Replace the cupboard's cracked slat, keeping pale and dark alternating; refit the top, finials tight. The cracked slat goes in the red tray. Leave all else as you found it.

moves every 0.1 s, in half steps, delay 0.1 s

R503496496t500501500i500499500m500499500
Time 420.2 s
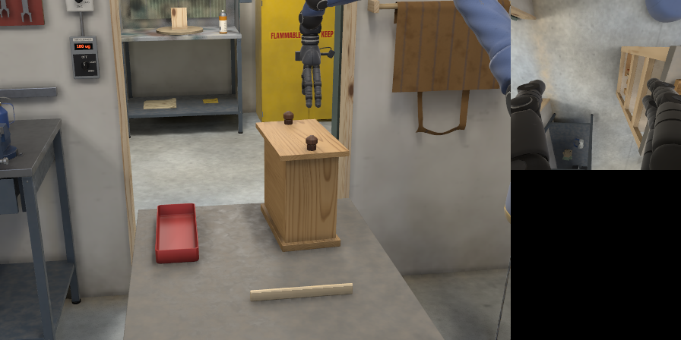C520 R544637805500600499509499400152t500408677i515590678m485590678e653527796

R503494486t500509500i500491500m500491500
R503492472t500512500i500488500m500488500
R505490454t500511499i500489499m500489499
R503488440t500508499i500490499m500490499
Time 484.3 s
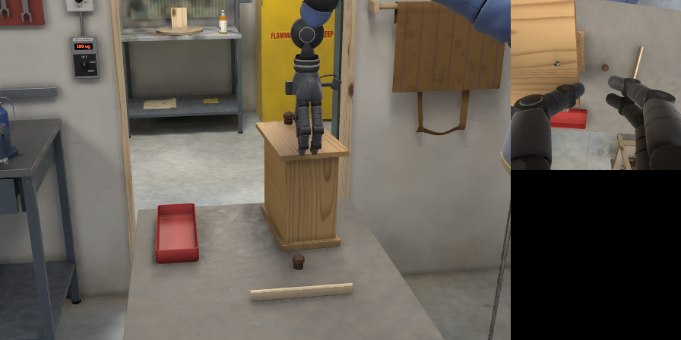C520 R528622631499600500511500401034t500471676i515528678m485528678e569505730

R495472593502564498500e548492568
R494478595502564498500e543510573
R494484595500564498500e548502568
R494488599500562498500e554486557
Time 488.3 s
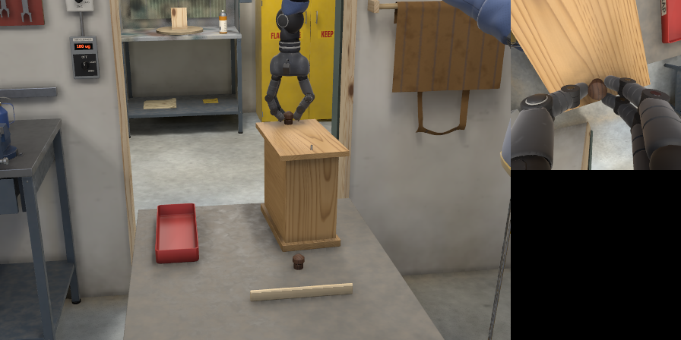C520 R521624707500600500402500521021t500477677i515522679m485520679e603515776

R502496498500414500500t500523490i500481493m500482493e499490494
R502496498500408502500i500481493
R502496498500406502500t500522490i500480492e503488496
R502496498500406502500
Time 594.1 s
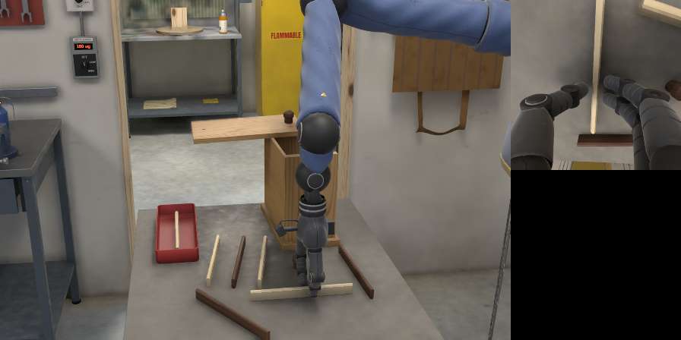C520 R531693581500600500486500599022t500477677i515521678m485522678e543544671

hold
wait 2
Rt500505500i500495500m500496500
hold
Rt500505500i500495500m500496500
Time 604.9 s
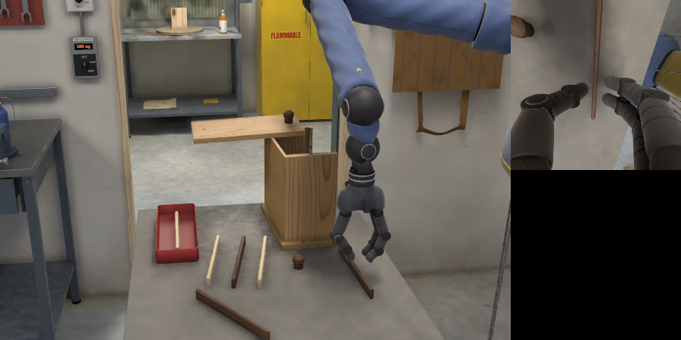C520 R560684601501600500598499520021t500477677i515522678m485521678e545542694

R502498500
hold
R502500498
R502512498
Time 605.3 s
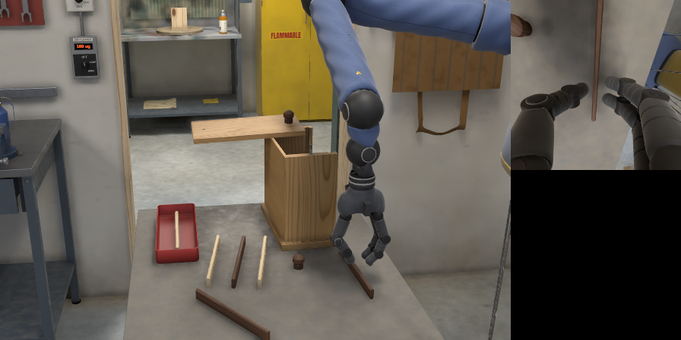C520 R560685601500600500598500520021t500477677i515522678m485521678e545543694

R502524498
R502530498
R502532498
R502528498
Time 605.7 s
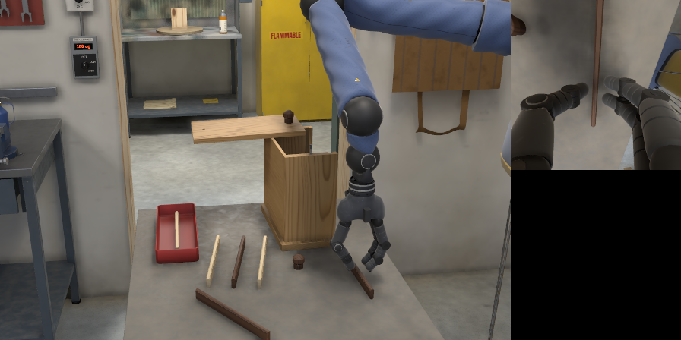C520 R560689601500600500598500520021t500477677i515522678m485521678e544547693

R502522498e498516498
R502512498
hold
hold
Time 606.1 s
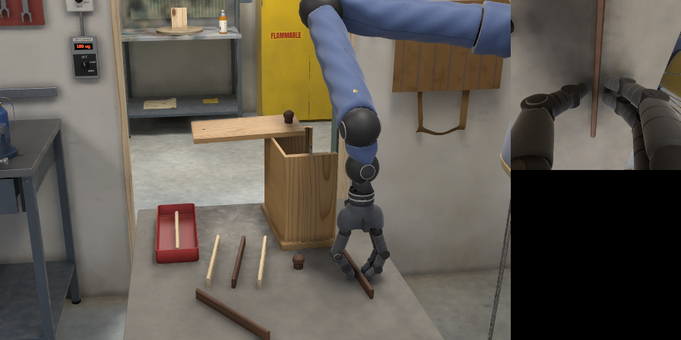C520 R560695601500600500598500520021t500477677i515522678m485521678e543551692

hold
Rt500504500i500495500m500497501
Rt500505500m500496501
Rt500505500i500495500m500495500
Rt500505500i500494500m500494500
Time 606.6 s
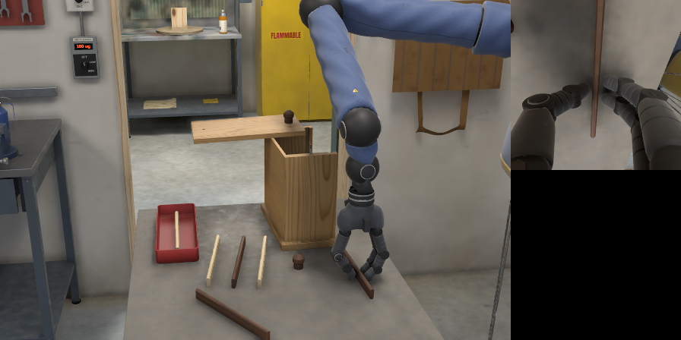C520 R560695601500600500598500520018t500479677i515519678m485520678e543551692

Rt500505500i500494500m500494500
Rt500505500i500494500m500494500
Rt500501499i500498499m500498499
Rt500507497i500495498m500495498
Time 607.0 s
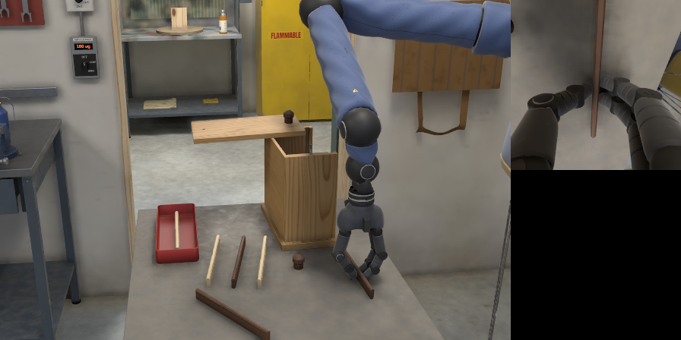C520 R560694601500600500598500520007t500484677i515514679m485514679e543551692

Rt500512494i500491496m500492496
Rt500515493i500489495m500489495
R503496496
R503486496t500514494i500488495
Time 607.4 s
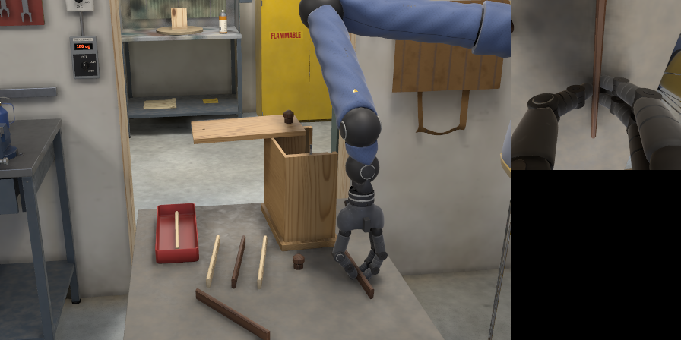C520 R560695601500600500598500520005t500486676i515513678m485513678e543551692

R502472498m500489496
R500448498
R500422498
R500402498e515430515
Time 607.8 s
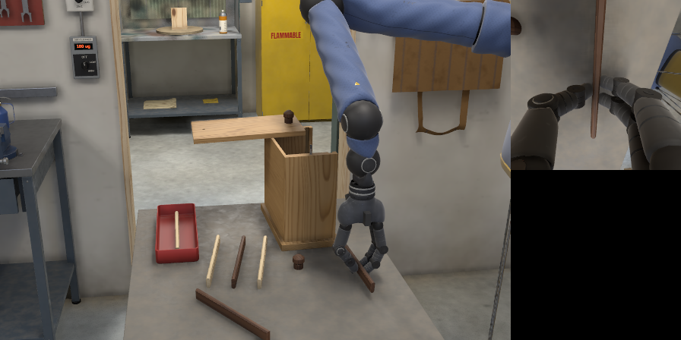C520 R560689601500600500598500520004t500486676i515513678m485513678e544547693

R502394498e519420518
R500392498e523424519
R500392502502500498500e526426523
R497390506e531420528
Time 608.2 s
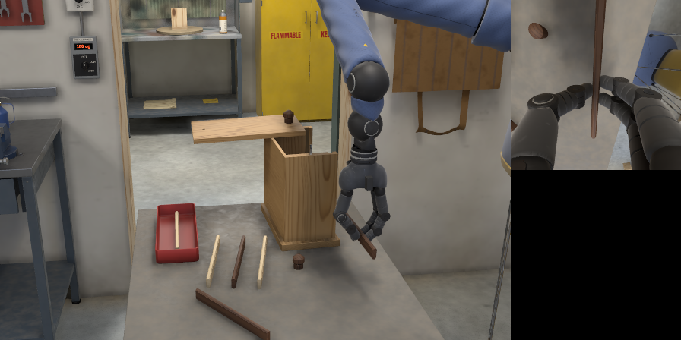C520 R560669601499600500598501520004t500486676i515513678m485513678e548529697

R497390507
R496392511
R494394519502500500500
R492398533e544434545
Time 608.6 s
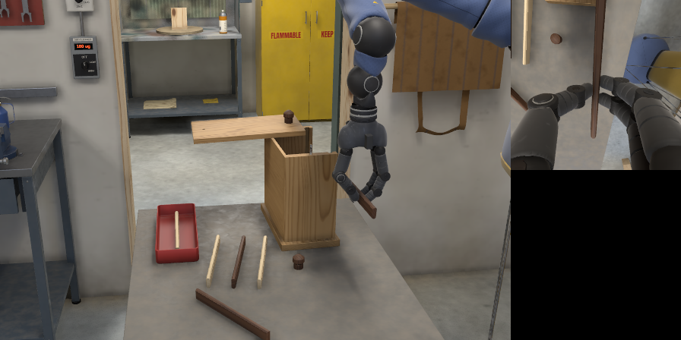C520 R559646603500600501598500519004t500486676i515513678m485513678e556512704

R489410547502500498500e547442554
R484424562502500498500
R479438579
R477452589502500500500
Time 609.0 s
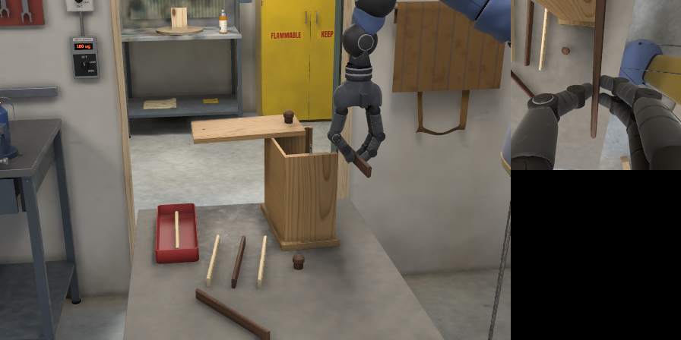C520 R556623615499600502598500519004t500486676i515513678m485513678e567499716

R478460594e552484581
R478468596504500501500e552488579
R480474596e560476568
R478484596e564470561
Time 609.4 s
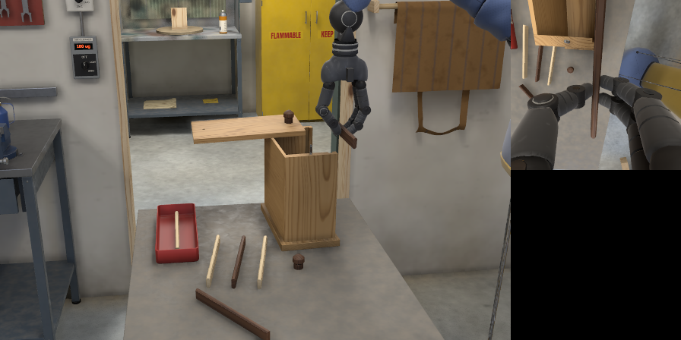C520 R550614636499600502598500519004t500486676i515513678m485513678e579496736

R477492600e557488564
R480510598504500501500e540516567
R478526596e531530565
R480546584e520538557
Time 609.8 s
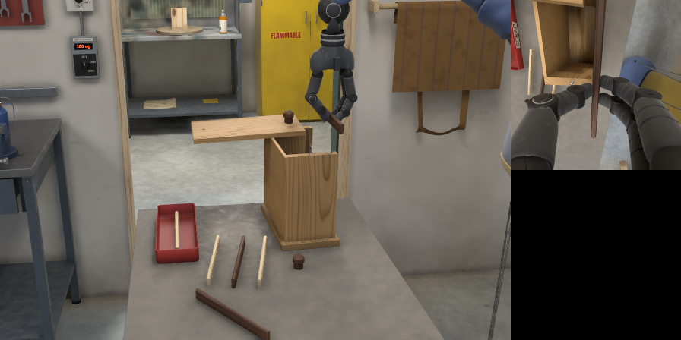C520 R545613658499600503598500519004t500486676i515513678m485513678e591493750

R487556567e508542544
R495552536e497538526
R500542512e490528510
R502522498
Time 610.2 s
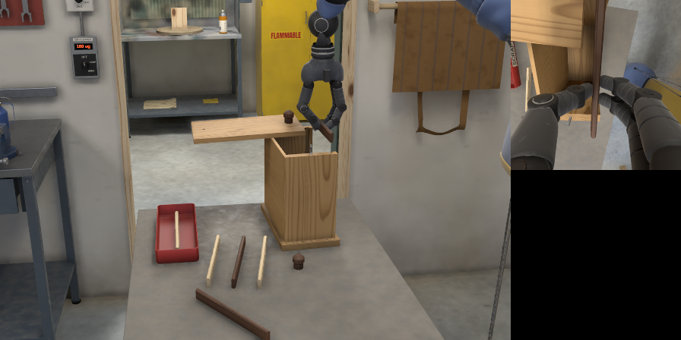C520 R541624674500600504598500519004t500486676i515513678m485513678e594501760

hold
hold
hold
R502498498
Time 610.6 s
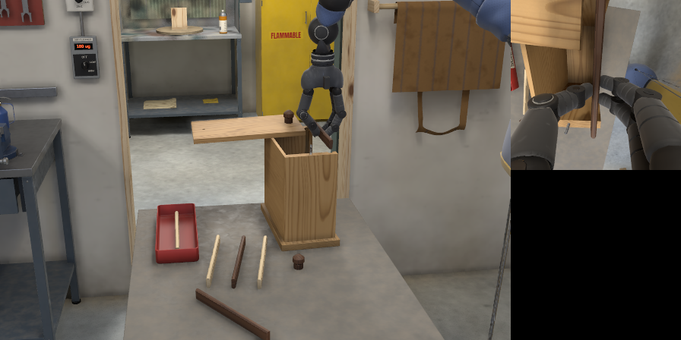C520 R541627674499600505598500519004t500486676i515513678m485513678e593503759

hold
R502500498
R502506502502500498500
R501510504505500497500
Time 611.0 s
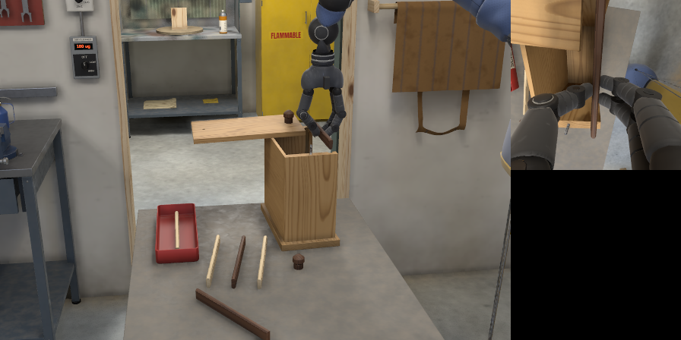C520 R541627674499600505598500519004t500486676i515513678m485513678e593503760

R500512500
R501512496
R503508493
R503504493
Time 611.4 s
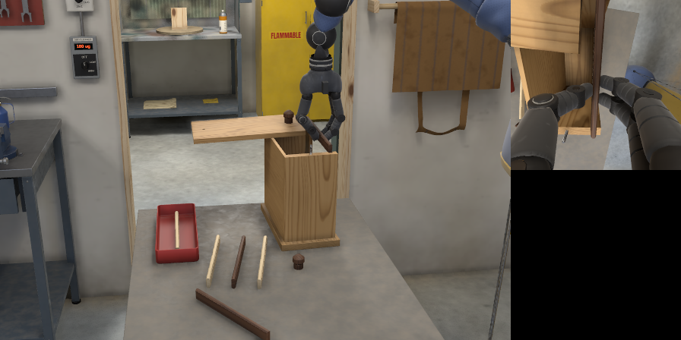C520 R541631675501600506598498519004t500486676i515513678m485513678e590504758

R503506496498500502500
R502510498
R502516498498500500500
R502524498
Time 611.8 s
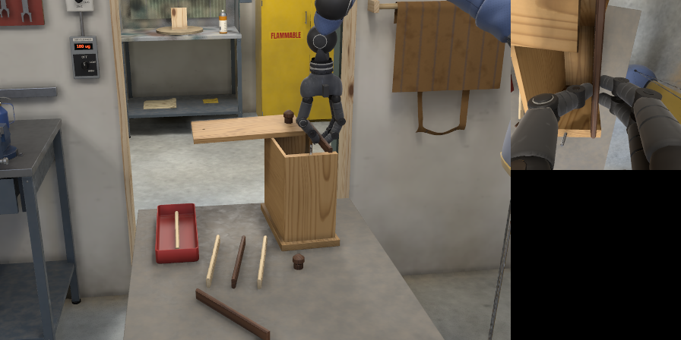C520 R541633674500600505598499519004t500486676i515513678m485513678e590506759

R502534498
R503546496e482526497
R503560496
R502568498
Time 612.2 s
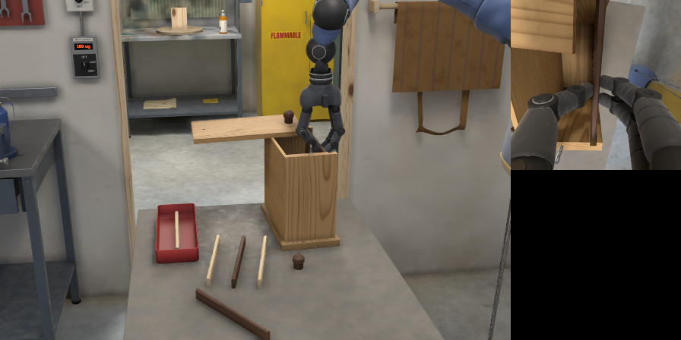C520 R541641674501600505598498520004t500486676i515513678m485513678e587510759

R502570498
R502566500e476542496
R502556498
R504540499
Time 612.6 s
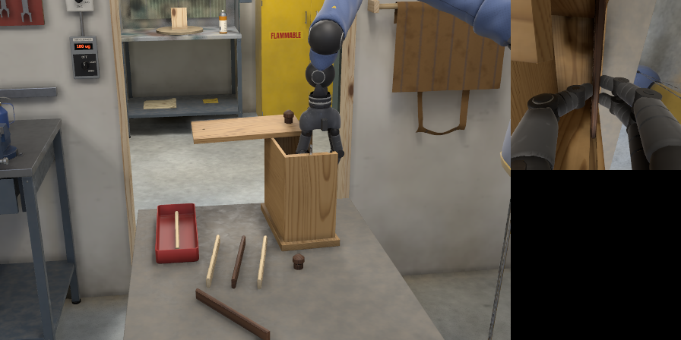C520 R541657674501600505598498520004t500486676i515513678m485513678e581519758

R504526499e494538511
R504516499e496532509
R502506498502502500500e497518506
hold
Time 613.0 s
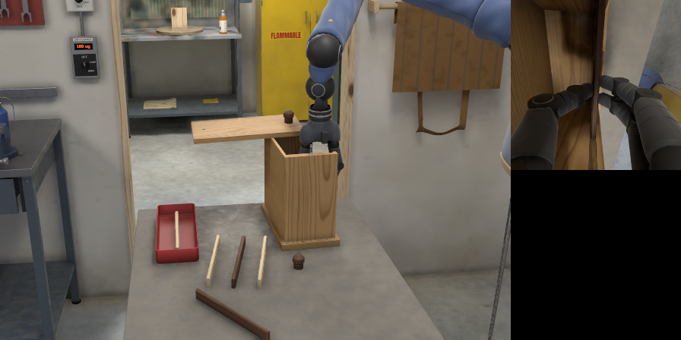C520 R541664674501600505598498520004t500486676i515513678m485513678e579526758

R503500496500500500500
hold
hold
R502498498
